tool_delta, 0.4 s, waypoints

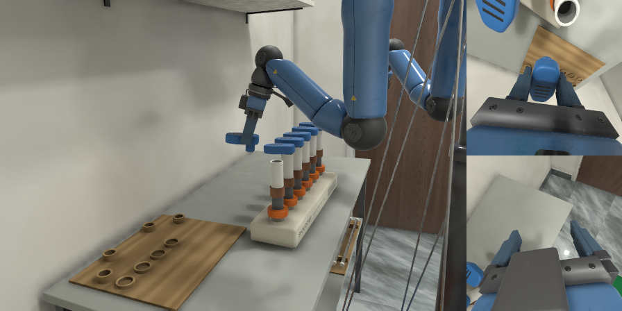R 536 172 1527, -14 71 69, 98 0 19, 94. L 29 235 1035, -30 95 4, -12 0 -99, 46. Base. Camera 542, -1 27 96, 100 5 0

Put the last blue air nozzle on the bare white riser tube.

R500500500 L568511490510509535492 B500500500
